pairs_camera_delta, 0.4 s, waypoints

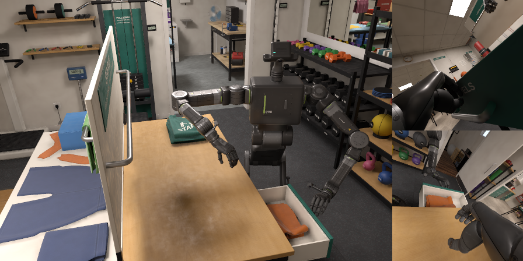R 159 160 1590, 11 91 40, 88 10 -46, 50, tips 15 14 124, 21 79 126, 4 79 125, -13 79 122, -28 82 109. L 585 417 1599, -50 80 -32, 38 54 75, 2, tips 15 -38 125, 21 -54 125, 4 -56 125, -13 -56 122, -28 -58 109. Base. Camera 1837, -3 -90 -44

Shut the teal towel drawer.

R: position x=+0 y=+1 z=+0 grip=+1 thumb thumb_x=+0 thumb_y=-1 thumb_z=+0 index index_x=+0 index_y=+0 index_z=+0 middle middle_x=+0 middle_y=+1 middle_z=+0 ring ring_x=+0 ring_y=+0 ring_z=+0 little little_x=+0 little_y=+0 little_z=+0 | L: position x=-35 y=+3 z=-5 rotation rx=+0.1 ry=+0.1 rz=+0.1 grip=+2 thumb thumb_x=+0 thumb_y=-1 thumb_z=+0 index index_x=+1 index_y=-5 index_z=+2 middle middle_x=+1 middle_y=-1 middle_z=+1 little little_x=+0 little_y=+0 little_z=+0 | base forward=+0 left=+0 turn_left=+0.0
